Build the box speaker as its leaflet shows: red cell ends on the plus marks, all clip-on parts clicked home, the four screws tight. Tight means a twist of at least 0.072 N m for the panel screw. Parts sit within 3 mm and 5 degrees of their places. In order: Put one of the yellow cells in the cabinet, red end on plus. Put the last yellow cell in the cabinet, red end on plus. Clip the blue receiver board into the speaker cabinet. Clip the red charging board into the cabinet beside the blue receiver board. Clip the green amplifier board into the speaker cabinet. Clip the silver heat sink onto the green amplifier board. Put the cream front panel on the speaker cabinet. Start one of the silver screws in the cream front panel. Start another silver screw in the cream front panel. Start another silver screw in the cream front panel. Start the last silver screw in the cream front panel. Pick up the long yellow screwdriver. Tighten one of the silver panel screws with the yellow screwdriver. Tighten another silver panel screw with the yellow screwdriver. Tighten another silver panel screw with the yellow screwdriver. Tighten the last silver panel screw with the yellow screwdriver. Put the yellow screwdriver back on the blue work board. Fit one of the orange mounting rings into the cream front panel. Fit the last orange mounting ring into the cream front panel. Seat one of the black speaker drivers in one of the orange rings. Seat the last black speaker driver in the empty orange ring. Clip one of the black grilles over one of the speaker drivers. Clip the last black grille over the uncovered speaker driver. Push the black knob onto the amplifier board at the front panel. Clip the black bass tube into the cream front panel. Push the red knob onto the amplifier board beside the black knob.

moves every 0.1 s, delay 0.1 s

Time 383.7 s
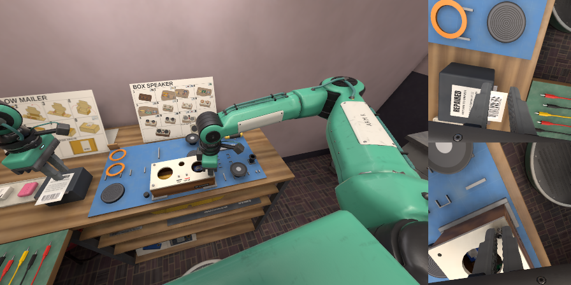C545 R498623328500600500499500400008e589553344 L382601312500600500525500403022e344557228

R501505499
R500504499
R501499499
hold
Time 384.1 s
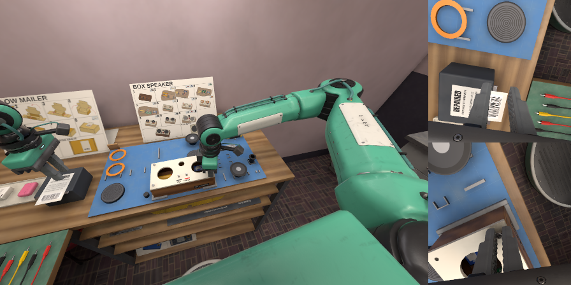C545 R498624328500600501499501400008e588554345 L382601312500600500525500403022e343557228

hold
hold
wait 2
R500500499500511500500
R500501499500524500500
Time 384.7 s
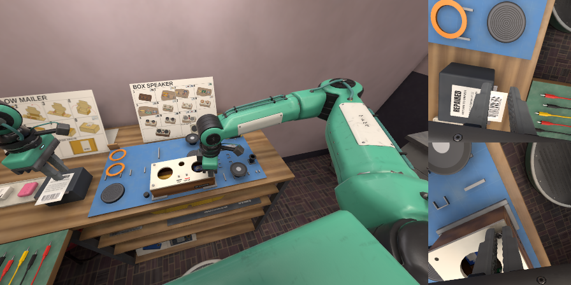C545 R498624328500600501497501400008e589554344 L382601312500600500525499403022e344557228

R500501499500539500500
R500501499500551501500
R500501499500557501500e500502500
R500501499500558501500
